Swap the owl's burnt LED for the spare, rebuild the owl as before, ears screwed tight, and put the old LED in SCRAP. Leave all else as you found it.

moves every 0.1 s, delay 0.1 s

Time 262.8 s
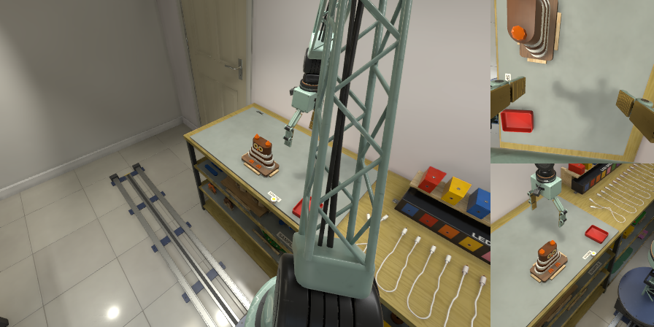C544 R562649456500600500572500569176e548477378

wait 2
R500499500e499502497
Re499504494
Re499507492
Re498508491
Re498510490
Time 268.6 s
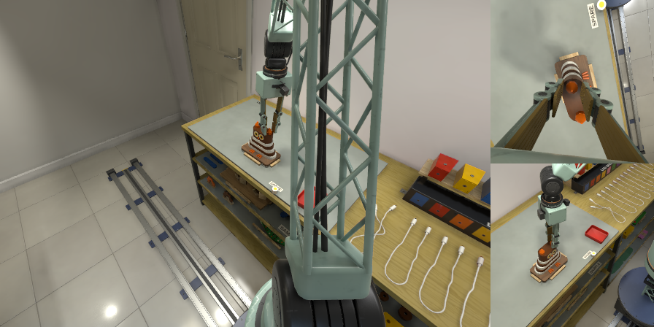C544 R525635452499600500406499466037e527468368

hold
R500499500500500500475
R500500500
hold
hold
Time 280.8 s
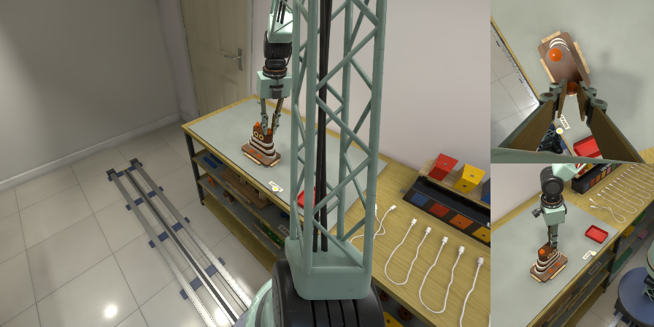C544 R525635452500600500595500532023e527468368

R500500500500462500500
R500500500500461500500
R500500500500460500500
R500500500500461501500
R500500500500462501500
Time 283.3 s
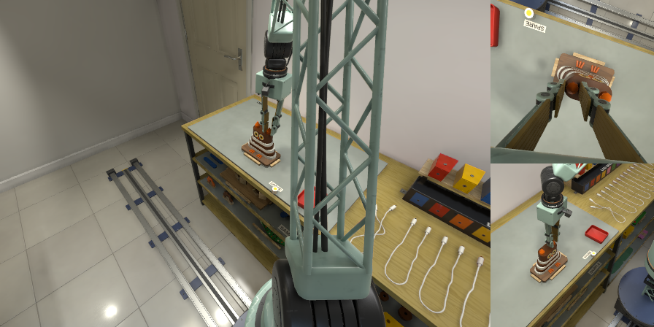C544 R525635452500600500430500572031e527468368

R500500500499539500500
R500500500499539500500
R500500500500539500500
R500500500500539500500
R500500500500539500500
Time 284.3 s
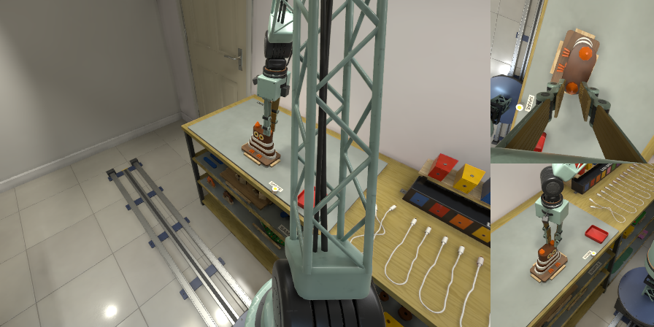C544 R525635452500600500562500578031e527468368

R500500500500539500500
R500500500500539500500
R500500500500539500500
R500500500499539500500
R499500500499539500500
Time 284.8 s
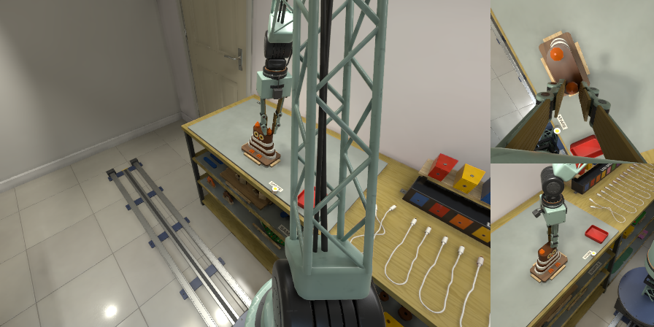C544 R525635452500600500599500514031e527468368

R500500501500539500500
R500500500500539500500
R500500500500539500500
R500500500500539500500
R500500499500539500500
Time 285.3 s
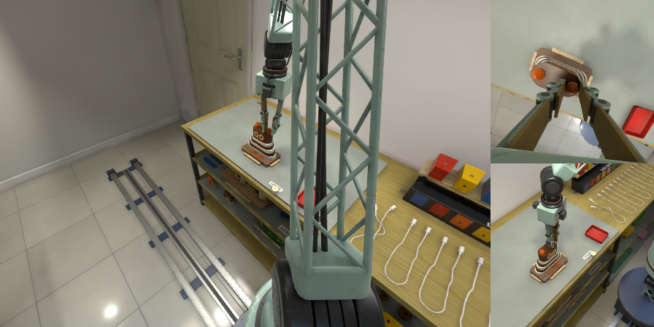C544 R525635452500600500577500436031e527468368

R500500500500540500500
R500500500500540500500
R500500500500539500500
R500500500500539500500
R500500500500539500500
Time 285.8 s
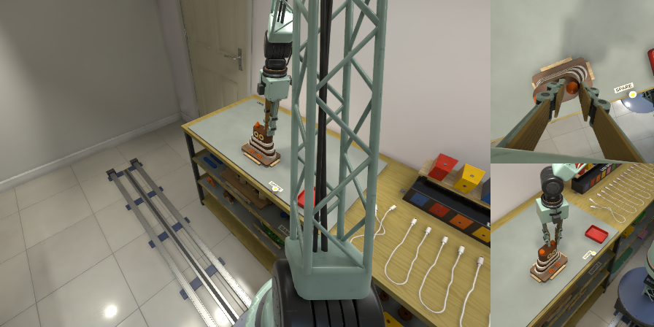C544 R525635452500600500511500401031e527468368

R500500500500539500500
R500500500500539500500
R500500500500539500500
R500500500500539500500
R500500500500539500500
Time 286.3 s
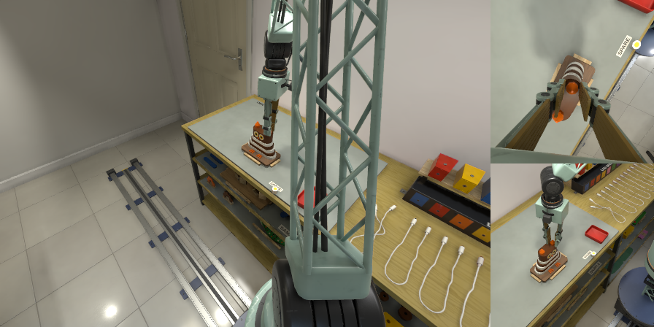C544 R525635452500600500439500420031e527468368

R500500500500534500500
R500500500500519500500
hold
hold
R500500500500499500487
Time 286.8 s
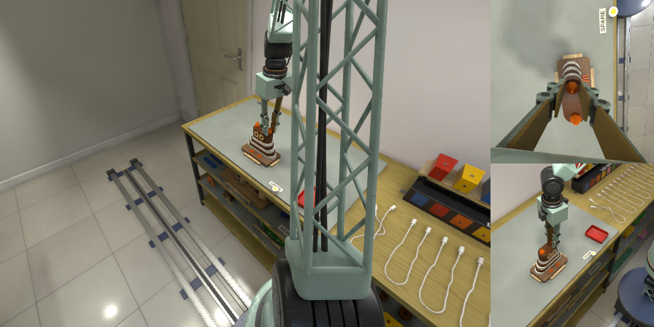C544 R525635452500600500413500450031e527468368

hold
R500500500500500500500
hold
hold
hold
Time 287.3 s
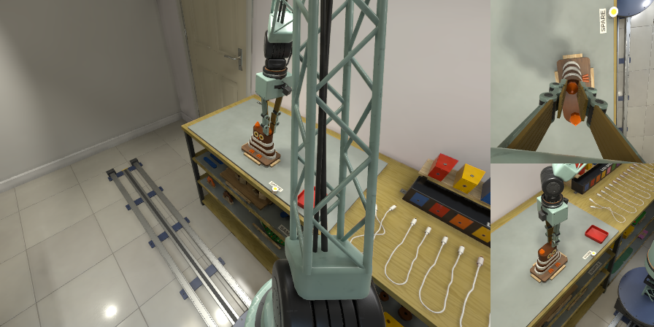C544 R525635452500600500413500450023e527468368

R500500500500500500493
R500500500500500500504
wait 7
R500500500500483500500
R500500500500466500500
R500500500500462500500
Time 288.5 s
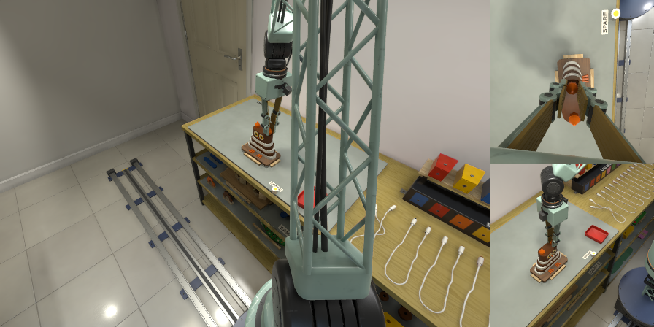C544 R525635452500600500424500435023e527468368

R500500500500462500500
R500500500500461500500
R500500500500461500500
R500500500500461500500
R500500500500461500500
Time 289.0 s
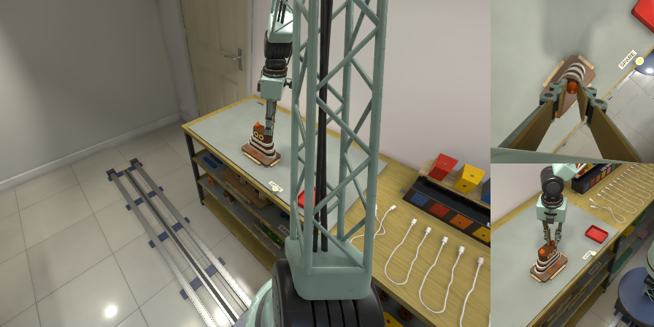C544 R525635452500600500489500401023e527468368

R500500500500462500500
R500500500500461500500
R500500500500461500500
R500500500500461500500
R500500500500461500500
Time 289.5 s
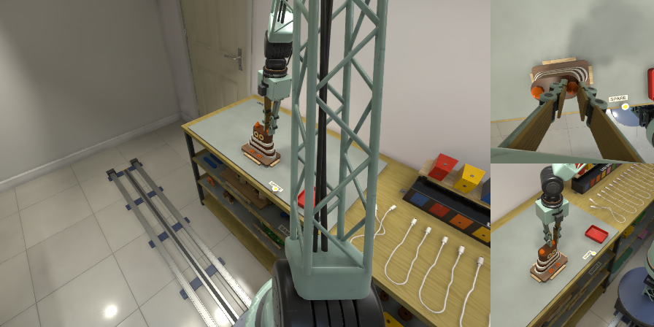C544 R525635452500600500554500416023e527468368

R500500500500461500500
R500500500500461500500
R500500500500461500500
R500500500500461500500
R500500500501461500500
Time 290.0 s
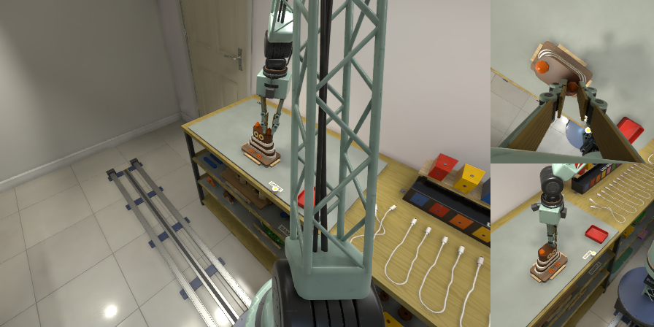C544 R525635452500600500597500475023e527468368

R500500500501461500500
R500500500500462500500
R500500500499461500500
R500500500500461500500
R500500500501461500500
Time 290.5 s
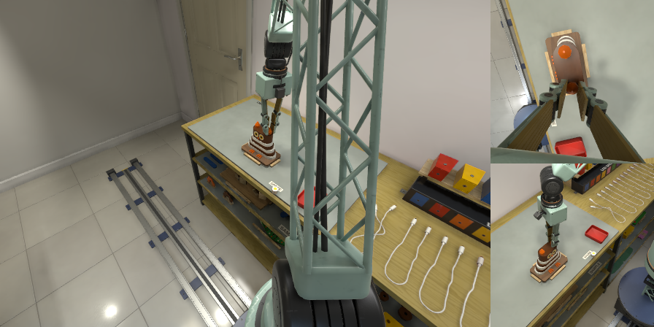C544 R525635452500600499583501555023e527468368

R500500500501462500500
R500500500500461500500
R500500500500461500500
R500500500500461500500
R500500500500461500500
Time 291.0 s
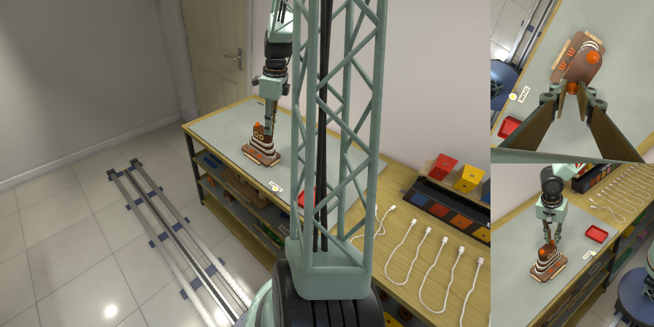C544 R525635452499600500523500597023e527468368

R500500500500461500500
R500500500501461500500
R500500500500461500500
R500500500500461500500
R500500500500461500500
